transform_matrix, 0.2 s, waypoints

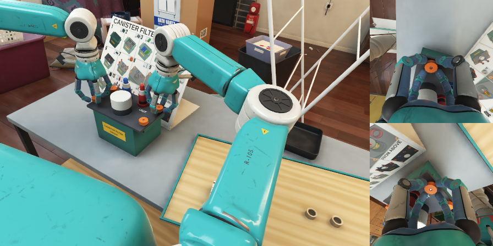R 523 -28 141, 3 18 -98, -100 6 -2, 27, tips 0 -21 122, 20 0 122, 0 20 122, -20 0 122. L 489 169 139, 0 1 -100, 63 78 0, 29, tips 0 20 122, 20 0 123, 0 -21 123, -21 0 122. Base. Camera -12 -280 566, 74 23 -63, 35 -94 6
right matrix: -0.052 -0.998 0.034 0.523 -0.983 0.057 0.177 -0.028 -0.178 -0.024 -0.984 0.141; gripper: 0.027; thumb: 0.000 -0.021 0.122; index: 0.020 0.000 0.122; middle: 0.000 0.020 0.122; ring: -0.020 0.000 0.122
left matrix: -0.778 0.628 -0.001 0.489 0.628 0.778 0.006 0.169 0.005 0.004 -1.000 0.139; gripper: 0.029; thumb: 0.000 0.020 0.122; index: 0.020 0.000 0.123; middle: 0.000 -0.021 0.123; ring: -0.021 0.000 0.122
base: 0.000 0.000 0.000

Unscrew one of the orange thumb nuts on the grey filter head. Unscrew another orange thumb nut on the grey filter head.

right matrix: -0.521 -0.853 0.035 0.523 -0.836 0.519 0.178 -0.029 -0.170 0.063 -0.983 0.143; gripper: 0.029; thumb: 0.000 -0.022 0.122; index: 0.022 0.000 0.122; middle: 0.000 0.022 0.122; ring: -0.022 0.000 0.122
left matrix: -0.385 0.923 -0.008 0.489 0.923 0.385 0.004 0.169 0.007 -0.005 -1.000 0.138; gripper: 0.032; thumb: 0.000 0.022 0.123; index: 0.022 0.000 0.123; middle: 0.000 -0.023 0.123; ring: -0.022 0.000 0.123
